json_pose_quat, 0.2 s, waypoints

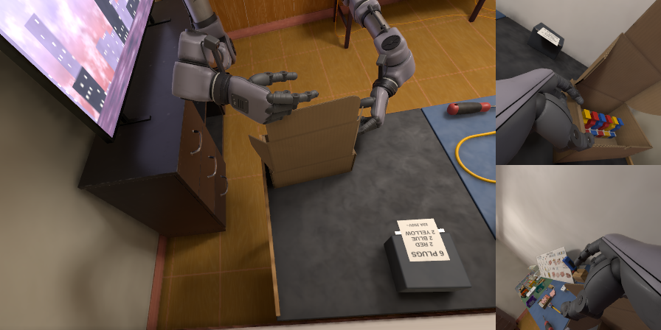R 454 -19 345, -18 95 -25, 98 20 6, 43, tips 15 8 124, 24 87 126, 5 44 73, -11 40 66, -27 37 59. L 385 119 97, 1 -94 -33, -99 -6 13, 32, tips 15 -14 124, 23 -78 126, 5 -43 74, -11 -40 66, -27 -37 60. Base. Camera 835 -107 700, -55 -9 -83, 15 97 -20
{"right": {"position": [0.454, -0.019, 0.345], "rotation": [0.459, -0.486, -0.625, -0.404], "gripper": 0.043, "thumb": [0.015, 0.008, 0.124], "index": [0.024, 0.087, 0.126], "middle": [0.005, 0.044, 0.073], "ring": [-0.011, 0.040, 0.066], "little": [-0.027, 0.037, 0.059]}, "left": {"position": [0.385, 0.119, 0.097], "rotation": [0.434, 0.618, -0.532, 0.385], "gripper": 0.032, "thumb": [0.015, -0.014, 0.124], "index": [0.023, -0.078, 0.126], "middle": [0.005, -0.043, 0.074], "ring": [-0.011, -0.040, 0.066], "little": [-0.027, -0.037, 0.060]}, "base": [0.000, 0.000, 0.000]}

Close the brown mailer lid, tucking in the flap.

{"right": {"position": [0.441, -0.019, 0.338], "rotation": [0.441, -0.476, -0.638, -0.415], "gripper": 0.023, "thumb": [0.016, 0.015, 0.124], "index": [0.024, 0.079, 0.125], "ring": [-0.011, 0.040, 0.065], "little": [-0.027, 0.037, 0.058]}, "left": {"position": [0.383, 0.121, 0.091], "rotation": [0.435, 0.623, -0.529, 0.378], "gripper": 0.034, "thumb": [0.012, -0.014, 0.124], "index": [0.023, -0.084, 0.126], "middle": [0.005, -0.044, 0.075]}}
